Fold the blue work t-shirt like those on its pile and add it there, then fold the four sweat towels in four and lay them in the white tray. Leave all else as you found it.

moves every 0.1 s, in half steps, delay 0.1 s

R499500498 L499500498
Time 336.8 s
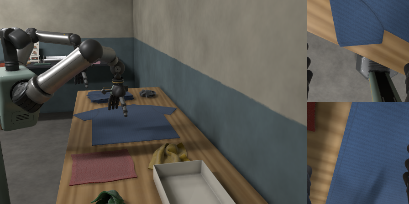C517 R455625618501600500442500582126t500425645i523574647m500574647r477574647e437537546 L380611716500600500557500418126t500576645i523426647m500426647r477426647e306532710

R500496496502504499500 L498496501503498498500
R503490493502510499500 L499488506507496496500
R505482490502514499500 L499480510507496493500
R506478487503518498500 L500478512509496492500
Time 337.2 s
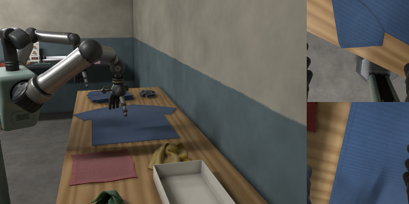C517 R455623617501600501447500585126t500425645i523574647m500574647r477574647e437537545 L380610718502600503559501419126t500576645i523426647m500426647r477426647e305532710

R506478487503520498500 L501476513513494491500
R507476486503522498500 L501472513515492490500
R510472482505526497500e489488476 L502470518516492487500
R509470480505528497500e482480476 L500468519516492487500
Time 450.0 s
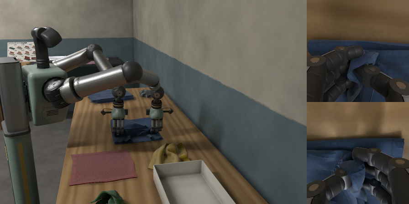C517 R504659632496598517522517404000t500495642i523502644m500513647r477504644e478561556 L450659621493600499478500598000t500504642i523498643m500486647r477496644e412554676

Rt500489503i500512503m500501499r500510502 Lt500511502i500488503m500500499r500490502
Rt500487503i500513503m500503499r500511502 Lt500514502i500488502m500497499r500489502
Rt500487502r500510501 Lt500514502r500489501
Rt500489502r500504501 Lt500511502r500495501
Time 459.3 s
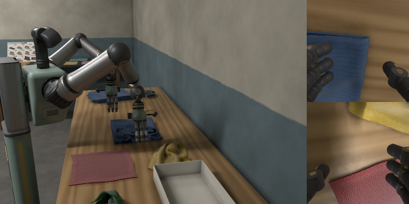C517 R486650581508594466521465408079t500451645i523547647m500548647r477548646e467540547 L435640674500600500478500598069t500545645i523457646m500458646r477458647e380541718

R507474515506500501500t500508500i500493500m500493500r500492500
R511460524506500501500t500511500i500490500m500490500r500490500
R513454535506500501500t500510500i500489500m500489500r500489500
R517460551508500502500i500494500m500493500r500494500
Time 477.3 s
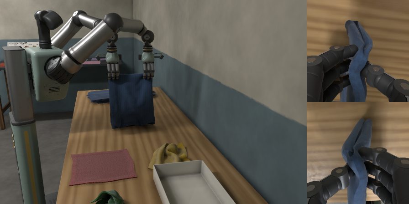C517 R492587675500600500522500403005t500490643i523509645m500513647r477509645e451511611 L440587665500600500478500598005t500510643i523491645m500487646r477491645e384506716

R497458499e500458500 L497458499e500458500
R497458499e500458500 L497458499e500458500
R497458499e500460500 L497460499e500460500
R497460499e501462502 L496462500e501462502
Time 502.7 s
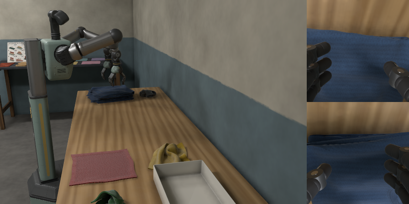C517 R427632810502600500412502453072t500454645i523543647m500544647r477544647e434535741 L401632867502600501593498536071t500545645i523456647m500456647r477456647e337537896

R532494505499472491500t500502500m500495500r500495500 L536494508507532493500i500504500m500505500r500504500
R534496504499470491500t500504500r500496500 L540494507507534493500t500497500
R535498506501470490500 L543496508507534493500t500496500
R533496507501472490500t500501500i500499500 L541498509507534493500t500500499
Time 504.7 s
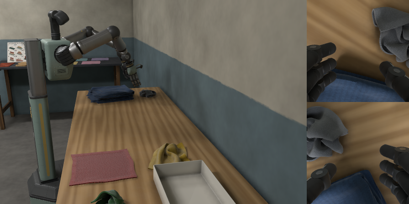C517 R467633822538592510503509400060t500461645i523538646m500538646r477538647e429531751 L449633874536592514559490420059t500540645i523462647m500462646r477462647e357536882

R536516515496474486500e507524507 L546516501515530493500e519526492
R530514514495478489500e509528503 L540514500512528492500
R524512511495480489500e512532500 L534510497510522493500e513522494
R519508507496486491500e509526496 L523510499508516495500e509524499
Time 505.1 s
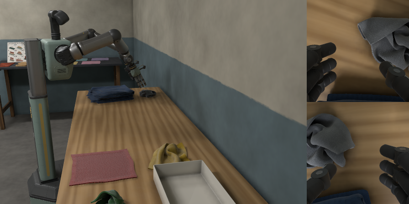C517 R475636826545589513523503403060t500461645i523538646m500538646r477538647e431537752 L460636875544589515539496408059t500540645i523462647m500462646r477462647e361541880

R513506506498490494500e508520497 L516506499507512496500e506520501
R507502503 L507502500503506498500
hold
hold
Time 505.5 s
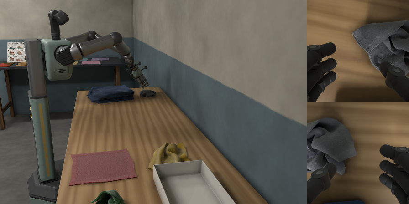C517 R478637827548587515531500405060t500461645i523538646m500538646r477538647e433541752 L464638875547587515530500405059t500540645i523462647m500462646r477462647e363545880

hold
R491494489501502502500e507504486 L503502498t500498500i500502500m500501500r500502500
R483486478500504504500e514506470 L508506497499502503500t500497500
R476480463500506504500 L513512494499502506500t500492499i500504500m500504500r500504500
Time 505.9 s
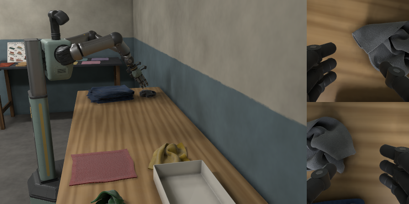C517 R477636826547587515530501404060t500461645i523538646m500538646r477538647e433541750 L465638875547587515530500405059t500539645i523463647m500463646r477462647e363545879

R468476451502506506500 L516514492499502506500t500498500i500501500m500501500r500501500
R458468439501508509500 L520518494499502506500t500501500
R452466429502512511500 L522522493499504506500
R449468426503512512500 L522526493498504508500
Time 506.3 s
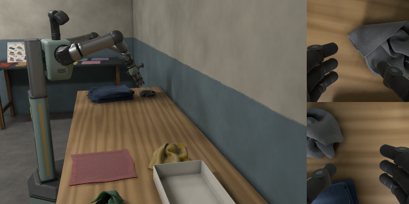C517 R470631814543589514524503403060t500461645i523538646m500538646r477538647e436538739 L469642874543589513528500404054t500536645i523464647m500464646r477464647e368548875

R449470421501512513500 L521526496498502508500
R449474421500512512500e495470434 L519526497497502507500
R449478421500512512500e491470434 L516526499499504506500
R447480422500512512500e491480432 L513528501499502506500
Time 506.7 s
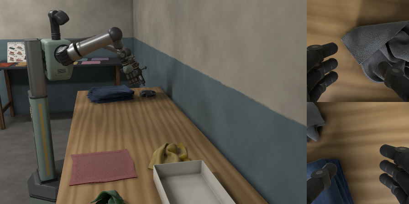C517 R459625797537592512515507401060t500461645i523538646m500538646r477538647e436532723 L473648873538592510526500403056t500537645i523464647m500464646r477464647e374554868

R448482419500512512500e491488427 L512528500499502503500
R448484419500514512500 L512530500
R449486421500514512500 L508532502e512544482
R455488431499512510500 L506528501e509540485
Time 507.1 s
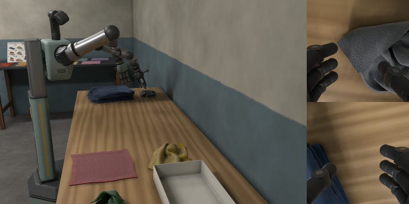C517 R447621780530595510504509400060t500461645i523538646m500538646r477538647e434528707 L476654873536593509525500403056t500537645i523464647m500464646r477464647e378561862

R463492443500508507500 L504524502e509526485
R470498457500506507500 L503518501e507520488
R480498470499506506500e488494474 L500512500
R487498484e492488491 L498506501
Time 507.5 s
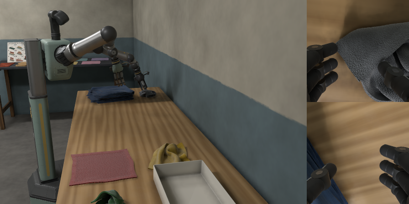C517 R440620768525596509498510400060t500461645i523538646m500538646r477538647e431529694 L478659873536593509525500403056t500537645i523464647m500464646r477464647e380568859

L497502502
hold
R500500500
hold
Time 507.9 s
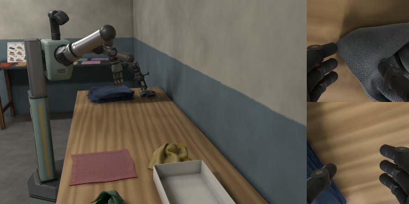C517 R439620767525597508497509400060t500461645i523538646m500538646r477538647e430527693 L478660873536593509525500403056t500537645i523464647m500464646r477464647e380568858

hold
hold
L498498501
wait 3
Lt500498500i500502500m500502500r500502500
L497500499i500501500m500501500r500501500
L497502499t500493499i500504499m500503500r500504499
Lt500499500i500501500m500500501r500501500
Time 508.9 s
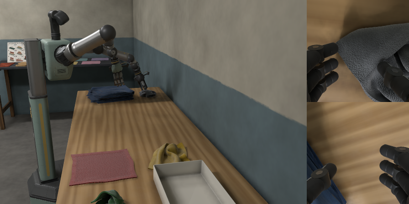C517 R439620767525597508497509400060t500461645i523538646m500538646r477538647e430527693 L478660873536593509525500403054t500536645i523465647m500465646r477465647e380568858

Lt500495500i500503500m500503500r500503500
Lt500499500i500501500m500501500r500501500
hold
L497500499t500495500i500503500m500503500r500503500
L497502499t500498500
Li500501500m500501500r500501500
Lt500493499i500504500m500504500r500504500
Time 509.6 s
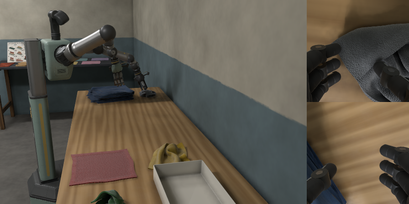C517 R439620767525597508497509400060t500461645i523538646m500538646r477538647e430527693 L478660873536593509525500403044t500530644i523470646m500468647r477469646e380569858

L497500499t500498500i500502500m500503500r500502500
Li500501500m500501500r500501500
Lt500496500i500503500m500503500r500503500
Lt500490498i500506499m500506499r500506499
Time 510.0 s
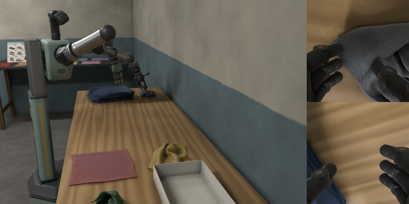C517 R439620767525597508497509400060t500461645i523538646m500538646r477538647e430527693 L478661873536593509525500403039t500528644i523472646m500471647r477471646e380569858

Lt500486496i500508498m500508498r500508498
Lt500487496i500508498m500508498r500508498
Lt500490497i500507499m500507499r500507499
Lt500493499i500505500m500505500r500505500
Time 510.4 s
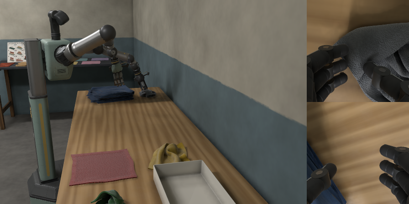C517 R439620767525597508497509400060t500461645i523538646m500538646r477538647e430527693 L478661873536593509525500403018t500515641i523480645m500479645r477480645e380569858

Lt500495499i500504500m500505500r500505500
Lt500495500i500504500m500505500r500504500
Lt500496499i500504499m500505499r500504499
Lt500496499i500504499m500504499r500504499
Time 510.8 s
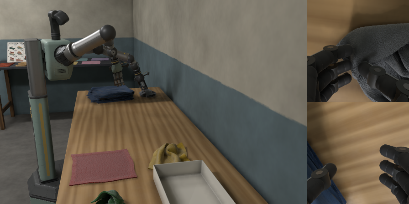C517 R440620767525597508497509400060t500461645i523538646m500538646r477538647e430527693 L478661873536593509525500403006t500509640i523485644m500485645r477485645e380569858

Lt500496499i500504500m500504499r500504500
Lt500496499
Lt500496499i500503500m500505499r500502500
Lt500495499r500502500
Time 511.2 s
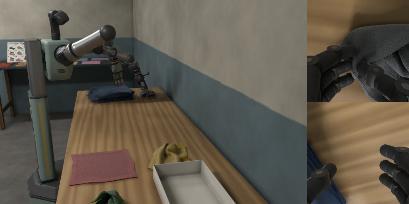C517 R440620767525597508497509400060t500461645i523538646m500538646r477538647e430527693 L478661873536593509525500403004t500507641i523490644m500486645r477489644e380569858

Li500502500m500506499r500502500
Lt500495498i500502500r500502500
Lt500494498i500502500m500507499r500503500
Li500502500m500508498
Lt500494498i500502500
Lt500493497i500502499m500509497r500502499
Li500502499r500502499
L497498499t500493497
L497490499
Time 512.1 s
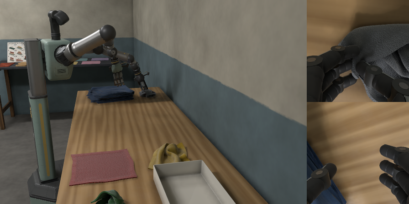C517 R440620767525597508497509400060t500461645i523538646m500538646r477538647e430527693 L478661873536593509525500403003t500506642i523494644m500486646r477493644e380569858

L499480498502500499500i500501500
L501468497501498497500t500493497r500502500
L501458497500498496500i500501500
L500448496501500494500m500510497
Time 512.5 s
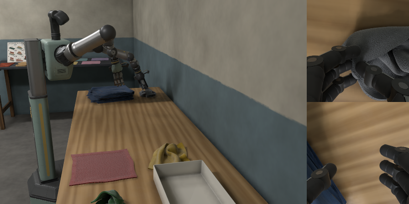C517 R440620767525597508497509400060t500461645i523538646m500538646r477538647e430527693 L478655873538592510525500403002t500506642i523495644m500485646r477493644e379566860

L500438493503500493500i500501500r500502499
L500434493503500493500t500492496
L502434492502500492500r500502499
L502436492502500492500i500501500
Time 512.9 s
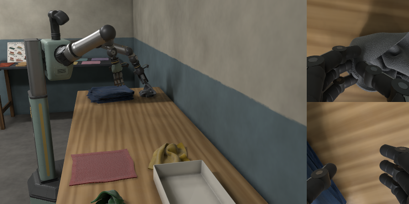C517 R439620767525597508497509400060t500461645i523538646m500538646r477538647e430527693 L479642872542590512525500403002t500506642i523495644m500485647r477494644e376556864

L501436490502500492500
L501434490502500492500
L501434490502500492500
L499434491502500492500
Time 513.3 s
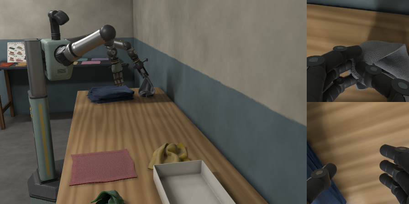C517 R439620767525597508497509400060t500461645i523538646m500538646r477538647e430527693 L480627870548587513525500403002t500506642i523496644m500485647r477494644e373547868

L498434489501500490500
L498434489502500489500
L498434489503500491500m500511497
L498434489502500492500
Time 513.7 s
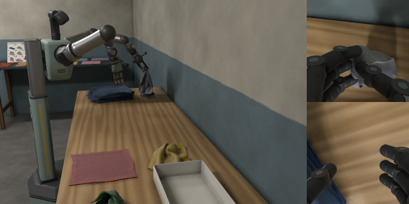C517 R439620767525597508497509400060t500461645i523538646m500538646r477538647e430527693 L480613868554583514525500403002t500505642i523496644m500485647r477494644e369539870

L499436491502500492500
L497436492502500492500
L495434492502500492500r500502500
L495430492503500491500
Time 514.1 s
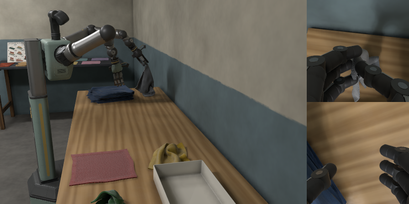C517 R440620767525597508497509400060t500461645i523538646m500538646r477538647e430527693 L480599866559579516526500403002t500505642i523496644m500486647r477495644e365532871

L495430492502500492500
L493428490502500492500i500501500
L493428490502500492500m500511496
L491430489502500492500t500492496
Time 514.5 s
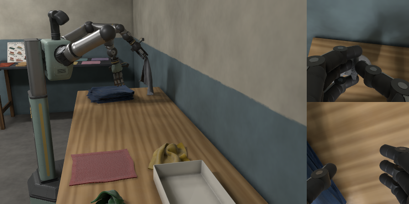C517 R440620767525597508497509400060t500461645i523538646m500538646r477538647e430527693 L479583864564575517526500403002t500505642i523497644m500486647r477496644e361525871

L490430488502500492500
L488434489502500492500
L485438488502500492500
L484444486503500493500
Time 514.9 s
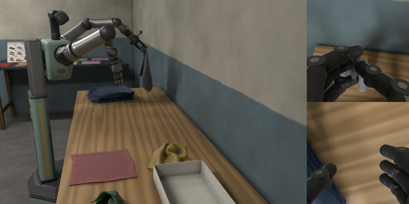C517 R439620767525597508497509400060t500461645i523538646m500538646r477538647e430527693 L477568861569570518526500403002t500505642i523497644m500486647r477496644e357519870

L481448489503500493500
L472454487
L463458483
L452460481
